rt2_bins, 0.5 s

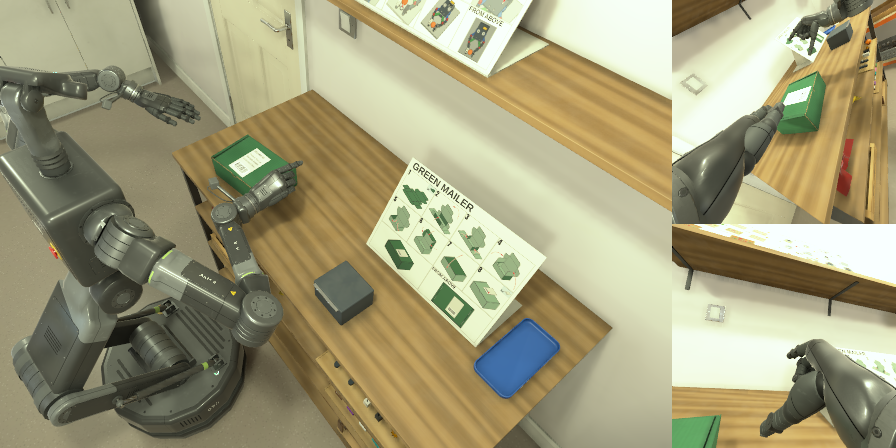R 490 -213 1003, 85 24 -47, 53 -41 74, 72, tips 15 -12 123, 15 106 124, 6 44 74, -10 41 66, -21 39 59. L 397 257 958, 15 -21 -97, -57 78 -26, 30, tips 56 -104 74, 27 -144 97, 4 -154 102, -18 -145 97, -40 -123 85. Base. Camera -72 -973 1932, 45 45 -78, 70 -71 0

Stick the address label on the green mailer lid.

1 128 128 128 128 128 128 64 128 128 128 128 128 128 128 128 128 128 128 128 128 128 128 128 128 128 128 128 128 176 128 128 128 128 128 128 128 128 128 128 128 128 128 128 128 128 128 128
